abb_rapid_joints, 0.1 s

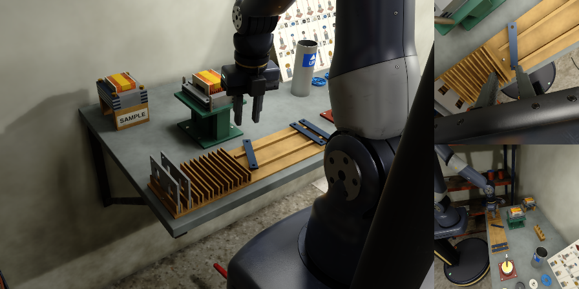R joints 10 25 108 0 46 6, 413 -65 124, 3 -1 -100, -29 -96 0, 30. Torso joints 525. Base. Camera -153 405 566, 67 -47 -58, -56 -83 1
MoveAbsJ [10.4,24.7,108.0,-0.2,45.6,6.3], vmax, fine, tool0;
g_MoveTo 30.0;
Set_torso [524.7];
Set_base [0.0,0.0,0.0];

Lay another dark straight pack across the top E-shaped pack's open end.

MoveAbsJ [10.5,27.3,112.9,-0.7,38.2,15.2], vmax, fine, tool0;
Set_base [0.0,0.1,0.0];
